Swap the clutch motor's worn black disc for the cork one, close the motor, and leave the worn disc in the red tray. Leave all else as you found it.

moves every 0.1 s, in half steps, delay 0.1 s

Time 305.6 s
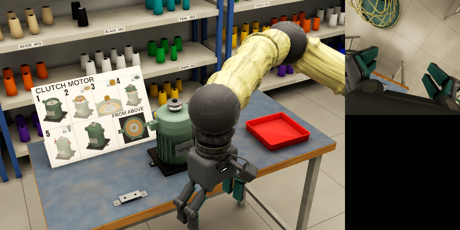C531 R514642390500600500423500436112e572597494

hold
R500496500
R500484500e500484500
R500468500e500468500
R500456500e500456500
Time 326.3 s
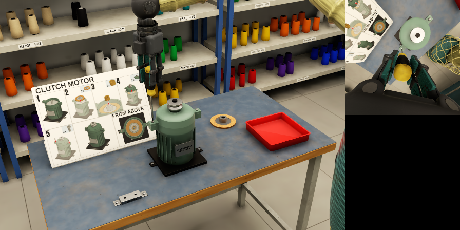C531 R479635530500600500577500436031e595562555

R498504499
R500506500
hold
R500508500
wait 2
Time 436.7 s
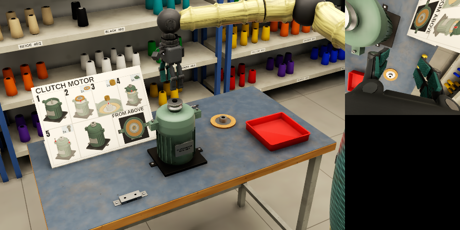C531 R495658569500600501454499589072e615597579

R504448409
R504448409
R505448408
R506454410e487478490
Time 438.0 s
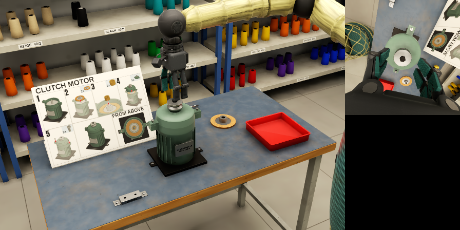C531 R497652538500600500454500589072e610590576

R500518500
R502536501
R501544503
R501544503
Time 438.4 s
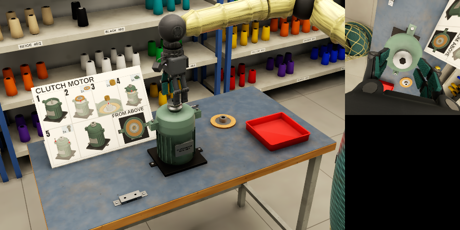C531 R497660539500600500454500589072e610593577

R500540500
R501532498
R501518498
hold
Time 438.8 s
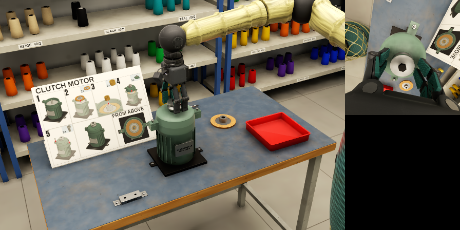C531 R498665539500600500454500589072e610596577

hold
R498500499500500500460
R498500499500500500460
R501500498500500500460
R501500498500500500460
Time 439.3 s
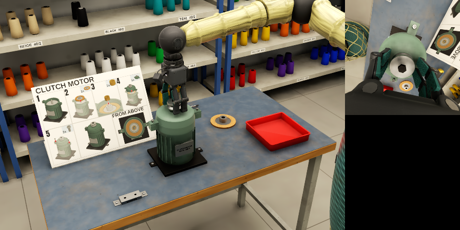C531 R497665539500600500454500589052e610596577

R500500500500500500490
R500500500500500500490
R500500500500500500490
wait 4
R500482500
R500462500
R501438498e503480497
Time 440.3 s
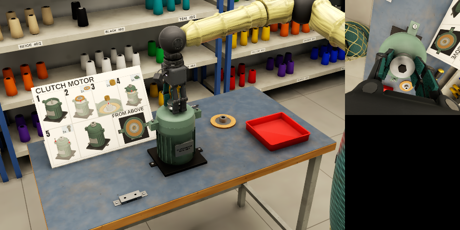C531 R497664539500600500454500589052e610595577

R510428498
R544446496
R581476495
R604496494
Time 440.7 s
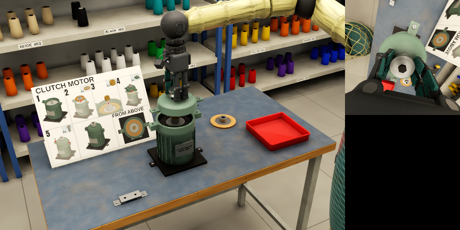C531 R507653538500600500454500589052e619590579

R608498494
R607502492
R607502492e596510522
R609502492
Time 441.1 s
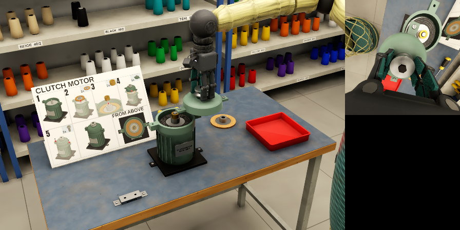C531 R527653537500600500454500589052e639591585

R609508492
R598526492
R583550492
R553578495e542546510
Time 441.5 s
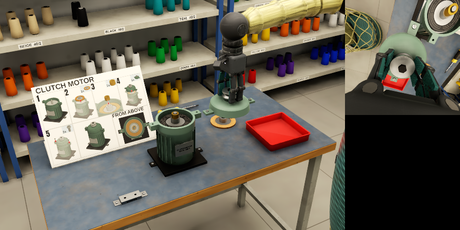C531 R549658536499600500454499589052e658594587

R526596496
R510602498
R503602499
R501598498
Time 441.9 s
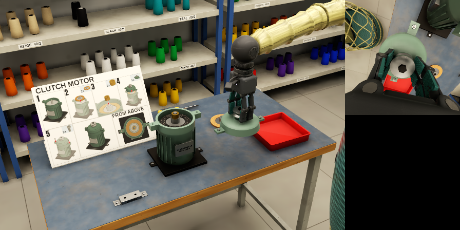C531 R554682536500600500454500589052e659605589

R499592497e485548504
R499576497
R500560500
R500542500
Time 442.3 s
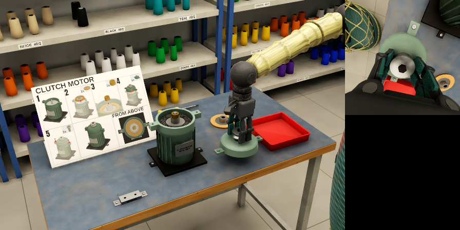C531 R554699535500600500454500589052e657613590

R499530497
R499514497
R501504498
hold
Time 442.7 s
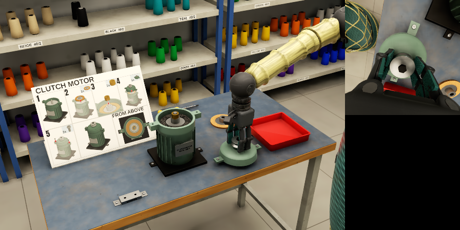C531 R554705535500600500454500589052e656615590

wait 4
R499494497
hold
hold
R500494500
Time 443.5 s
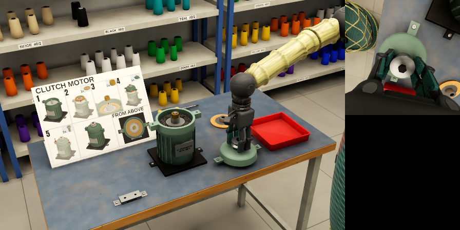C531 R554705535500600500454500589052e655615590

hold
R500498500
R501504498
R501506498
R501506498
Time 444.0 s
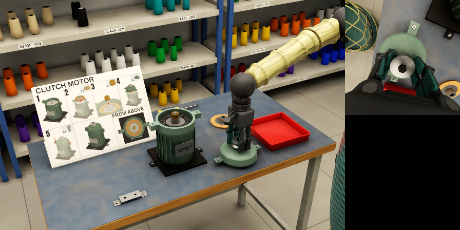C531 R554706535500600500454500589052e655616590

R498506499
R498508499
R501496498
R501496498
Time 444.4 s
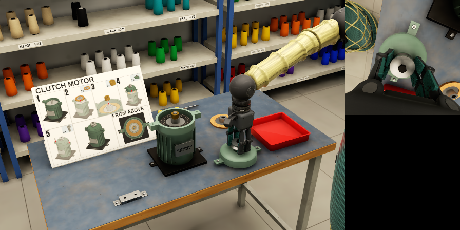C531 R554707535500600500454500589052e655616590

hold
hold
hold
hold
R498500499500500500520
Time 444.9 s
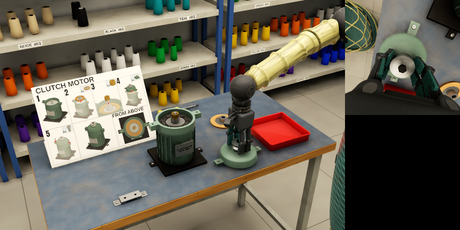C531 R554707535500600500454500589052e655616590

hold
hold
hold
hold
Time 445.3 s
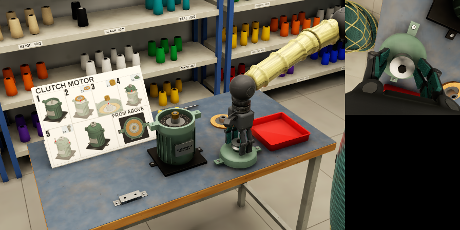C531 R554707535500600500454500589072e655616590

R500498500
hold
hold
R500482500
R500462500500500500472
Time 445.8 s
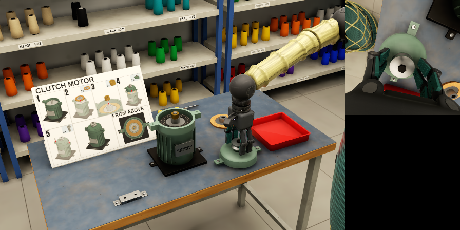C531 R554707535500600500454500589072e655615590

R501440498
R501426498
R496410498e514462498
R489398500e506460496
